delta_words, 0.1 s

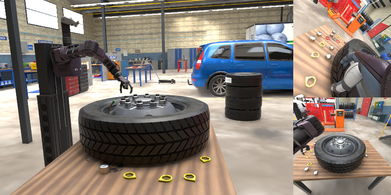R -157 244 1688, -1 100 0, 95 1 -31, 62, tips 13 2 104, 20 76 105, 5 77 105, -8 34 56, -18 33 50. Base. Camera 463, -1 17 99, 100 3 0

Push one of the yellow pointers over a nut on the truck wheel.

R right 2 down 54 away 15 ccw 5t500500500m500500500r500500500l501500501
